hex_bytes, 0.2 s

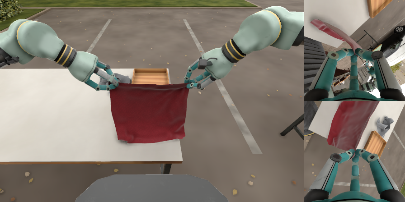R 136 314 401, -50 84 22, 0 -25 97, 0, tips 0 -7 148, 7 6 149, -5 6 148. L -133 315 401, 65 74 20, 0 -26 97, 0, tips 0 10 145, 7 -5 144, -4 -4 144. Base. Head 0 45. Camera 1396, 0 71 71, 100 0 0

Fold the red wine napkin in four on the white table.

7CF885853800800800F3080080080080080080080080080084188F849800800800FFF800800800800800800800800800800800800800800
